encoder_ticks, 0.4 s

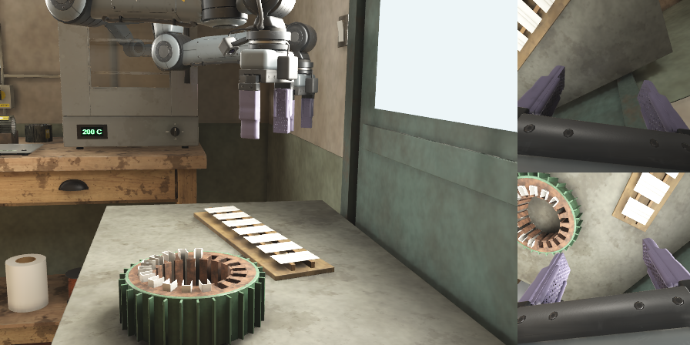R joints 35 -5 -7 59 1 -94 7, 615 -164 267, 0 0 -100, 0 100 0, 94. L joints 4 1 4 96 2 -100 -7, 453 281 232, 0 0 -100, 0 100 0, 94. Torso joints 722. Base. Camera 1048 -938 353, -49 85 -18, 87 50 1
2441,1995,1969,2716,2060,982,2131,94,2091,2055,2094,3142,2076,911,1974,94,722,0,0,2048

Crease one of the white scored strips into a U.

2438,1995,1969,2720,2060,982,2131,94,2090,2056,2094,3142,2076,910,1974,94,722,58,-51,2136
